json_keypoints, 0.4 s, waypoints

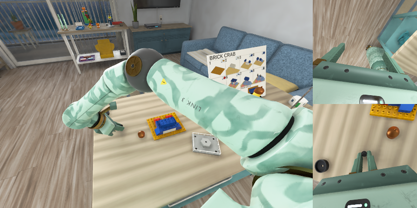R 578 -108 806, 11 -55 -83, -98 -18 -1, 14. L 534 383 1063, 0 0 -100, 0 -100 0, 110. Base. Camera 179 -46 1279, 62 -41 -67, -56 -83 0
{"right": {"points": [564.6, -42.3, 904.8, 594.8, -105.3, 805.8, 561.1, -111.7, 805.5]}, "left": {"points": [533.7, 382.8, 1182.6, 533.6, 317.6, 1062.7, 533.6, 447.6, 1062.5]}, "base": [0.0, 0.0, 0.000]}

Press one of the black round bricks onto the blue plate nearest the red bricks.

{"right": {"points": [564.7, -42.5, 898.3, 605.4, -103.5, 799.3, 550.5, -113.8, 798.9]}, "left": {"points": [533.5, 382.5, 1182.7, 533.5, 317.3, 1062.8, 533.5, 447.3, 1062.6]}, "base": [0.0, 0.1, 0.000]}
